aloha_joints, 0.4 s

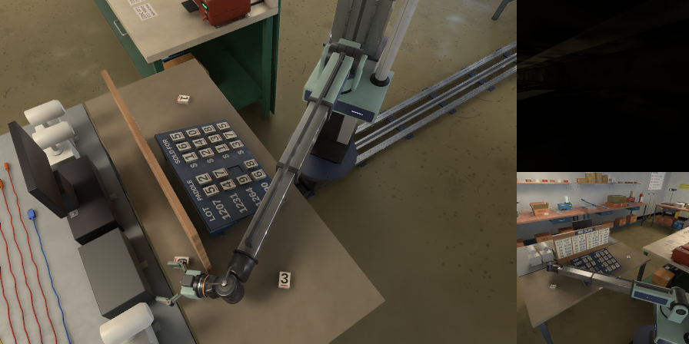R joints -1 89 297 297 -72 -76 -94, 1160 -194 26, 25 -92 -31, 96 27 0, 96. Torso joints 477. Base. Camera 1271 192 1100, -47 -23 -85, -44 90 0
[-0.014, 1.551, 0.297, 0.297, -1.249, -1.321, -1.633, 1.00, 0.477, 0.000, 0.000, 0.000]

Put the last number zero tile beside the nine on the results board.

[-0.042, 1.550, 0.296, 0.296, -1.248, -1.315, -1.625, 1.00, 0.477, 0.000, 0.000, 0.000]
